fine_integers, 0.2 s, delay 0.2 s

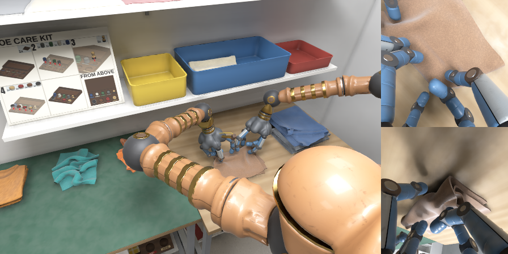R 704 -93 43, -13 35 -93, -99 0 14, 53, tips 0 -57 179, -20 0 142, -1 15 179, -68 0 179. L 704 75 44, -13 -30 -95, -99 0 14, 56, tips 0 14 179, 67 0 179, 0 -62 179, 21 0 142. Base. Camera -34 492 920, 73 -26 -64, -34 -94 1
70418,-9251,4335,-20575,21054,5208,5276,0,-5702,17896,-2048,5,14159,-63,1534,17920,-6768,13,17871,70364,7521,4353,20176,-19781,1673,5643,0,1437,17850,6700,17,17900,8,-6165,17895,2050,-1,14183,0,0,0

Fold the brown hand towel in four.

70898,-9234,5872,-20423,20580,4122,5736,0,-6181,17874,-2027,-3,14192,-48,1525,17927,-6984,27,17876,70795,7505,5849,20472,-20334,2549,5744,0,1432,17873,7004,1,17900,8,-6236,17882,2033,8,14211,2,5,0
